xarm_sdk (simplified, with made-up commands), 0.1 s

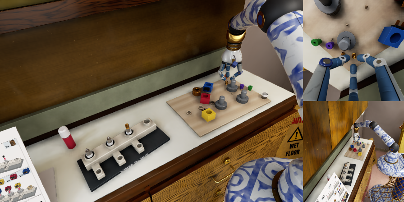R 425 -473 52, 0 -1 -100, 100 -7 0, 21, tips 0 -19 146, 16 9 146, -16 9 146. Base. Camera 198 358 562, 53 -58 -62, -78 -61 -9
arm.set_servo_cartesian([425.2, -473.3, 52.2, -179.9, 0.3, 86.0])
arm.set_gripper_position(126)
arm.move_thumb(0.0, -18.6, 146.2)
arm.move_index(16.2, 9.4, 146.4)
arm.move_middle(-15.9, 8.9, 146.3)
base.move(0.0, 0.0, 0.0)

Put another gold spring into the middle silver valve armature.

arm.set_servo_cartesian([426.7, -473.0, 37.9, -179.9, 0.3, 86.0])
arm.set_gripper_position(124)
arm.move_thumb(0.0, -18.2, 145.9)
arm.move_index(16.2, 9.5, 146.4)
arm.move_middle(-16.4, 8.7, 146.2)
base.move(-0.1, 0.1, 0.0)
